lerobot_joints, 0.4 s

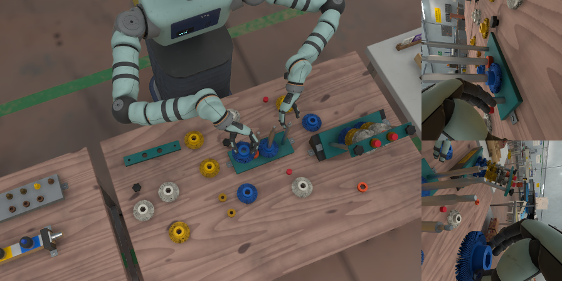R joints 90 44 -46 93 81 -80 8, 651 -39 237, 57 -15 -81, 34 94 6, 31, tips 13 22 105, 18 64 106, 4 67 105. L joints 53 75 -47 122 58 -48 6, 553 212 60, 56 17 -81, -37 92 -6, 51, tips 13 -8 105, 18 -71 105, 3 -71 105. Torso joints 153. Base. Camera 1094 -308 1525, -37 13 -92, 37 93 -1
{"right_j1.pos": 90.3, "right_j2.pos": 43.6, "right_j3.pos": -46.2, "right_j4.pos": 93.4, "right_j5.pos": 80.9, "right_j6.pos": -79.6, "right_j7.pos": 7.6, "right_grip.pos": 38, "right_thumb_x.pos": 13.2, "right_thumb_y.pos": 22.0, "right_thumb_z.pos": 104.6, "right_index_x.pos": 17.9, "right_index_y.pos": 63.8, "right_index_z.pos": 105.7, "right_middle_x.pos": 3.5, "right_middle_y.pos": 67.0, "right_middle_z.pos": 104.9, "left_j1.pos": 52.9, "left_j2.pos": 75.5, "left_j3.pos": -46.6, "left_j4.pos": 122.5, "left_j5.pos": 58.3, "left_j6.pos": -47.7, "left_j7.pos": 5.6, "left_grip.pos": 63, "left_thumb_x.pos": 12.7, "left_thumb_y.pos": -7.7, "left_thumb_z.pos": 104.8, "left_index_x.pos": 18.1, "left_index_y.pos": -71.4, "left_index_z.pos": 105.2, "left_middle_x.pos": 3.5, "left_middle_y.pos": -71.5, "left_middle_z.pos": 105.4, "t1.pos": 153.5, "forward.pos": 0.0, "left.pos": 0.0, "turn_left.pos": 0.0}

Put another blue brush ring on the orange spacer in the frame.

{"right_j1.pos": 94.0, "right_j2.pos": 38.4, "right_j3.pos": -47.7, "right_j4.pos": 95.8, "right_j5.pos": 83.5, "right_j6.pos": -81.1, "right_j7.pos": 9.2, "right_grip.pos": 20, "right_thumb_x.pos": 15.2, "right_thumb_y.pos": 36.7, "right_thumb_z.pos": 100.5, "right_index_x.pos": 17.1, "right_index_y.pos": 47.3, "right_index_z.pos": 102.2, "right_middle_x.pos": 3.5, "right_middle_y.pos": 66.8, "right_middle_z.pos": 104.9, "left_j1.pos": 47.2, "left_j2.pos": 83.7, "left_j3.pos": -43.8, "left_j4.pos": 118.6, "left_j5.pos": 57.9, "left_j6.pos": -40.2, "left_j7.pos": 5.3, "left_grip.pos": 64, "left_thumb_x.pos": 12.7, "left_thumb_y.pos": -7.5, "left_thumb_z.pos": 104.8, "left_index_x.pos": 18.2, "left_index_y.pos": -72.0, "left_index_z.pos": 105.2, "left_middle_x.pos": 3.5, "left_middle_y.pos": -71.2, "left_middle_z.pos": 105.4, "t1.pos": 153.4, "forward.pos": 0.0, "left.pos": 0.0, "turn_left.pos": 0.0}
